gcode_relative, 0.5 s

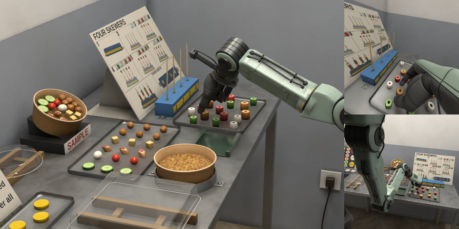R 652 114 56, 36 23 -91, 52 -85 0, 18, tips 20 30 148, 20 82 150, 8 52 90, -14 49 79. Base. Camera -542 1154 672, 73 -56 -38, -62 -79 -2

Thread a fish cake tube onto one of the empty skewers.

G91 G1 X4.7 Y-9.3 Z-26.2 A0.0 B0.0 C0.0 S17.8
